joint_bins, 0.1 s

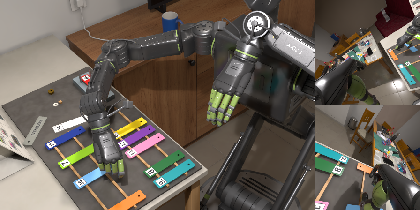R joints 82 46 -78 84 101 -63 -30, 550 -173 912, -1 -1 -100, 44 90 -1, 30, tips 16 16 107, 16 78 107, 6 44 74, -10 40 66, -22 39 60. L joints 131 35 -78 115 99 -101 80, 366 92 1191, 0 0 -100, -100 0 0, 96, tips 15 12 123, 21 -106 124, 4 -106 125, -13 -107 122, -28 -104 102. Torso joints 361. Base. Camera 1088 570 1945, -53 -54 -65, -67 74 -6

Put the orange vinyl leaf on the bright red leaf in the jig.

127 111 130 107 131 123 112 81 128 128 128 128 128 128 128 128 128 128 128 128 128 128 128 128 128 128 128 128 128 128 255 128 128 128 128 128 128 128 128 128 128 128 128 128 128 128 128 128 128 128
